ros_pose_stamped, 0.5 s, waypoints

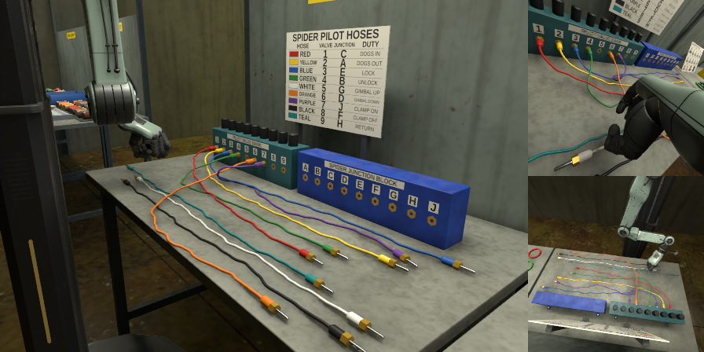R 201 231 87, 9 13 -99, 88 -48 2, 14, tips 22 33 129, 23 79 130, 8 52 89, -13 48 80. Base. Camera 62 -1089 415, 36 89 -29, 93 -38 0
pose: {position: {x: 0.2006, y: 0.2308, z: 0.0869}, orientation: {x: -0.857, y: -0.509, z: -0.072, w: 0.034}}
gripper: {position: 0.0136}
thumb: {thumb_x: 0.0220, thumb_y: 0.0332, thumb_z: 0.1289}
index: {index_x: 0.0233, index_y: 0.0794, index_z: 0.1303}
middle: {middle_x: 0.0080, middle_y: 0.0524, middle_z: 0.0894}
ring: {ring_x: -0.0133, ring_y: 0.0482, ring_z: 0.0798}
base: {forward: 0.0000, left: 0.0000, turn_left: 0.000}

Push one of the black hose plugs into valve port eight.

pose: {position: {x: 0.1107, y: 0.2461, z: 0.0653}, orientation: {x: -0.780, y: -0.621, z: -0.069, w: 0.029}}
gripper: {position: 0.0135}
thumb: {thumb_x: 0.0220, thumb_y: 0.0333, thumb_z: 0.1286}
index: {index_x: 0.0233, index_y: 0.0788, index_z: 0.1302}
middle: {middle_x: 0.0080, middle_y: 0.0526, middle_z: 0.0887}
ring: {ring_x: -0.0133, ring_y: 0.0489, ring_z: 0.0794}
base: {forward: 0.0002, left: 0.0000, turn_left: 0.000}
